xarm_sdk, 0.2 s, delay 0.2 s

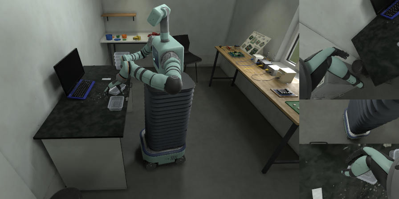R 340 -339 106, 41 -62 -67, -35 57 -74, 22, tips 13 22 105, 17 57 106, 4 56 105. L 420 301 302, 0 0 -100, -100 0 0, 81, tips 13 10 103, 18 -89 104, 3 -90 105. Base. Camera 388 1199 881, -17 -80 -57, -98 20 0
right.set_servo_cartesian([340.5, -338.6, 105.8, -131.9, 1.0, -147.5])
right.set_gripper_position(227)
right.move_thumb(12.8, 22.3, 104.7)
right.move_index(17.5, 56.6, 105.7)
right.move_middle(3.9, 56.2, 105.1)
left.set_servo_cartesian([419.6, 300.6, 302.5, 179.8, -0.2, -90.2])
left.set_gripper_position(850)
left.move_thumb(12.7, 10.3, 103.3)
left.move_index(17.8, -89.0, 104.3)
left.move_middle(3.4, -89.5, 105.2)
base.move(0.0, 0.0, 0.0)

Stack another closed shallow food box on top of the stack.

right.set_servo_cartesian([345.2, -244.2, 80.6, -131.9, 0.3, -136.1])
right.set_gripper_position(235)
right.move_thumb(12.9, 22.4, 104.7)
right.move_middle(3.9, 56.3, 105.1)
left.set_servo_cartesian([419.5, 300.7, 302.5, 179.9, -0.2, -90.2])
left.move_thumb(12.7, 10.2, 103.3)
left.move_middle(3.4, -89.5, 105.3)
